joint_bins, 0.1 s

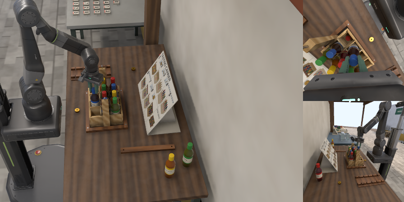R joints -16 15 116 0 49 -41, 371 23 197, 0 0 -100, -85 53 0, 25. Torso joints 484. Base. Camera 438 -1366 1500, 13 69 -71, 99 -14 4

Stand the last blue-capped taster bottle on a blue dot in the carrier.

128 133 131 128 120 128 0 128 128 128 128
